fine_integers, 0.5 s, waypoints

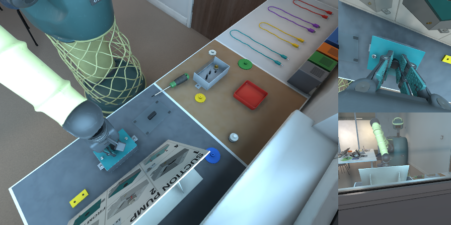R 702 -439 68, 0 0 -100, -17 -99 0, 18. Camera 960 -454 645, -28 37 -89, 80 60 -1
70189,-43899,6827,-31280,2684,-53,1815

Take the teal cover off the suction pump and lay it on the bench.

70065,-43989,7414,-31325,2722,-14,0
